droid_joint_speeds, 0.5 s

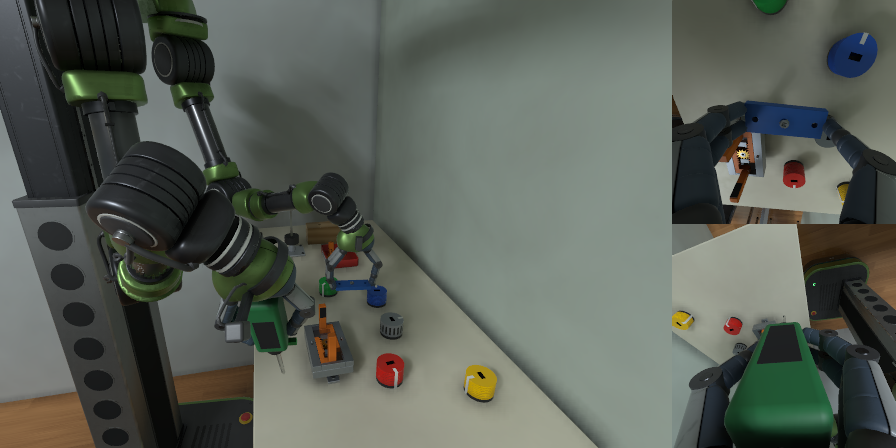R joints 62 1 130 51 -110 158, 325 -436 255, 7 37 -93, -100 9 -5, 35, tips 0 -27 145, 12 26 146, -12 26 146. L joints -41 14 92 -24 -78 -139, 497 -84 118, -6 0 -100, 100 3 -6, 83, tips 0 52 145, 12 -48 146, -12 -49 146. Torso joints 699. Base. Camera 365 -823 538, 12 93 -34, 99 -12 0

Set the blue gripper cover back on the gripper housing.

[0.00, 0.00, 0.00, 0.00, 0.00, 0.00, 0.83, 0.000, 0.000, 0.000, 0.000, 0.000, 0.000, 0.000, 0.000, 0.000, -0.46, 0.16, -0.28, -0.26, -0.07, 0.52, 0.46, 0.000, 0.000, 0.000, 0.000, 0.000, 0.000, 0.000, 0.000, 0.000, 0.000, 0.000, 0.000, 0.000]
